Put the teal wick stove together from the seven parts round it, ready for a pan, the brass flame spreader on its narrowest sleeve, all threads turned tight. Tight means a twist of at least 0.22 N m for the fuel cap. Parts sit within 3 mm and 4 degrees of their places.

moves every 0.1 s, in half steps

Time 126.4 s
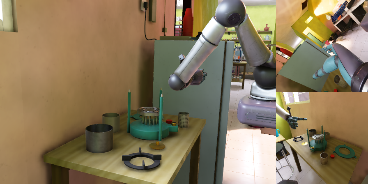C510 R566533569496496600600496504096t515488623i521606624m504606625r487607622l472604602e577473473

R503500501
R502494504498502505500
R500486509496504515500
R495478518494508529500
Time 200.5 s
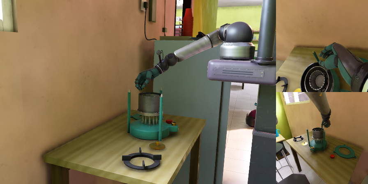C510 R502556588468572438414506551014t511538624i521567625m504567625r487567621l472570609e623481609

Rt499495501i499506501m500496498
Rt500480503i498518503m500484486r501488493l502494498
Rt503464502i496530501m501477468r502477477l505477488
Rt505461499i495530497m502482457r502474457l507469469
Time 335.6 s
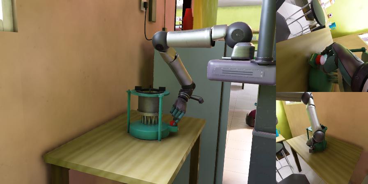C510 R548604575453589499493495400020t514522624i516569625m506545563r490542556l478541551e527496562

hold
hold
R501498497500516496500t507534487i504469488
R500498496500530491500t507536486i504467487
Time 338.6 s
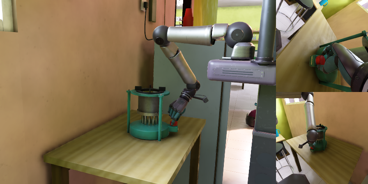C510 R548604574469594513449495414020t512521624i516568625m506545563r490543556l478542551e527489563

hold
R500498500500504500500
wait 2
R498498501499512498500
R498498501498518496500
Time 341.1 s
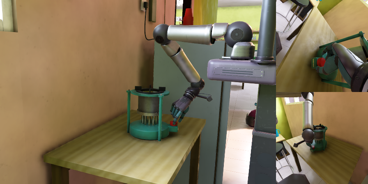C510 R553601571473595515440495420033t515514624i515580626m506544574r490541564l478540558e528487565

R580462486
R582460495r500499501
R575462500e516512530
R558470501e514510524
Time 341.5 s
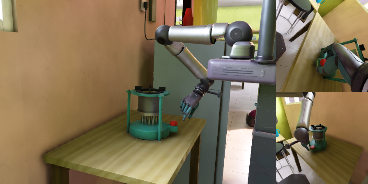C510 R566594570472595515440495420033t515514624i515580626m506544574r490540566l479540559e531488570

R542480500
R524488500
R513494500
hold
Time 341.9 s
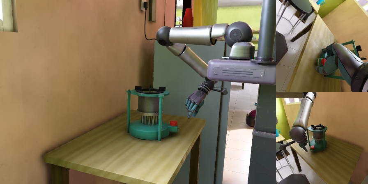C510 R571592570472595515440495420033t515514624i515580626m506544574r490540566l479540559e533489572

hold
hold
hold
hold
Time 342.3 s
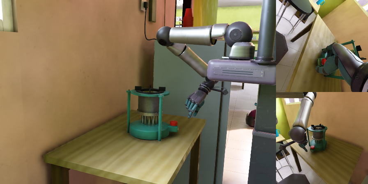C510 R571592570473595515440495420033t515514624i515580626m506544574r490540566l479540559e533489573

hold
hold
hold
hold
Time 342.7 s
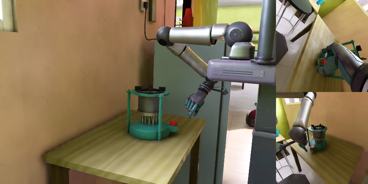C510 R571592570473595515440495420033t515514624i515580626m506544574r490540566l479540559e533489572

done
